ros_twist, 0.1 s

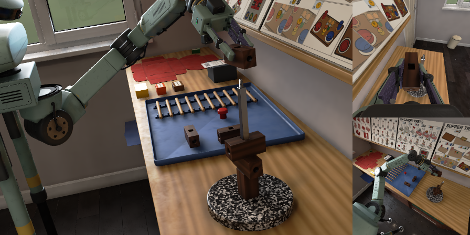R 707 -336 347, 13 -84 -53, -99 -15 0, 31. Base. Camera 384 -1121 564, 19 90 -39, 96 -26 -13

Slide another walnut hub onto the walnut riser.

twist: {linear: {x: -0.077, y: -0.200, z: 0.010}, angular: {x: 0.09, y: 0.07, z: -0.18}}
gripper: {position: 0.019}
cmd_vel: {linear: {x: 0.000, y: 0.000}, angular: {z: 0.00}}
